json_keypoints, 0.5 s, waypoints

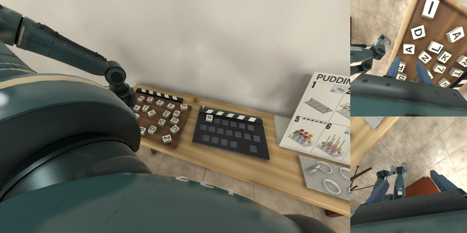R 307 -300 246, 0 1 -100, 0 -100 -1, 110. L 228 474 73, -1 -1 -100, 82 58 -1, 42. Base. Head 45 47. Camera 85 56 507, 48 48 -73, 70 -71 0
{"right": {"points": [306.5, -301.2, 366.0, 306.6, -235.4, 246.4, 306.6, -365.4, 245.5]}, "left": {"points": [229.3, 474.8, 193.0, 253.2, 492.2, 72.6, 202.5, 456.2, 73.4]}, "base": [0.0, 0.0, 0.000], "head": [0.782, 0.826]}

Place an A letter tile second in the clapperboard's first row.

{"right": {"points": [306.7, -301.1, 366.0, 306.8, -235.3, 246.5, 306.8, -365.3, 245.6]}, "left": {"points": [214.7, 488.1, 171.9, 234.5, 509.6, 51.4, 190.8, 465.4, 52.4]}, "base": [-0.1, 0.0, 0.000]}
